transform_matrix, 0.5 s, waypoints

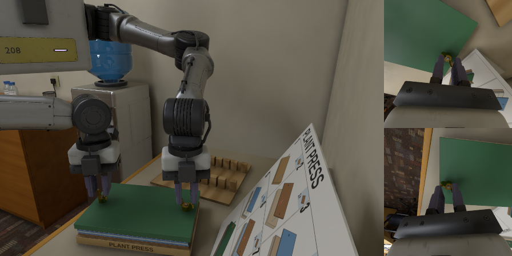R 464 4 90, 0 0 -100, 55 83 0, 20. L 614 134 92, 0 1 -100, 59 81 1, 20. Base. Camera 959 -150 392, -72 62 -32, 65 76 0
right matrix: -0.832 0.555 0.003 0.464 0.555 0.832 -0.003 0.004 -0.004 -0.001 -1.000 0.090; gripper: 0.020
left matrix: -0.806 0.592 0.000 0.614 0.592 0.806 0.011 0.134 0.006 0.009 -1.000 0.092; gripper: 0.020
base: 0.000 0.000 0.000

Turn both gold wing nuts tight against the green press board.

right matrix: -0.971 0.237 0.004 0.464 0.237 0.971 -0.003 0.004 -0.004 -0.002 -1.000 0.080
left matrix: -0.961 0.278 0.003 0.614 0.278 0.961 0.007 0.134 -0.001 0.008 -1.000 0.082
